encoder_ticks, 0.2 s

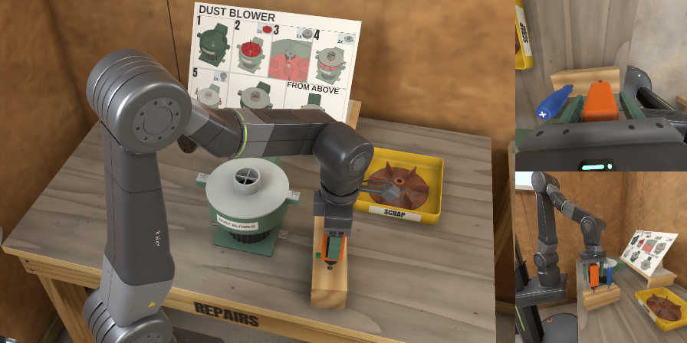R joints 38 21 96 0 64 42, 337 -303 169, -1 0 -100, -98 -17 1, 68. Torso joints 437. Base. Camera -324 -365 997, 68 22 -70, 28 -96 -3
2484,2283,3137,2046,2776,2523,68,437,0,0,2048

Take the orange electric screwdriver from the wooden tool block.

2483,2285,3143,2046,2768,2524,68,437,0,0,2048
